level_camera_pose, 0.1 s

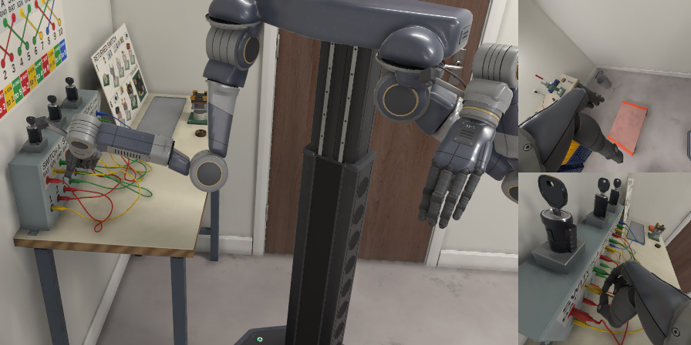R -465 758 1263, -38 92 2, 4 0 100, 0, tips 18 37 107, 19 54 109, 7 45 63, -10 43 56, -22 42 51. L 321 480 765, 0 100 0, 58 0 81, 96, tips 15 12 123, 21 -106 124, 4 -106 125, -13 -107 122, -28 -104 102. Base. Camera 885, 2 50 87, 100 -5 0
R384690566462592502504500600000t500500500i500500500m500500500r500500500l500500500 L580620441500600500558500581096t500500500i500500500m500500500r500500500l500500500 B500500500

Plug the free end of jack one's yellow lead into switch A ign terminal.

R383689565461592501504500600000t501509495i501491494l500500501
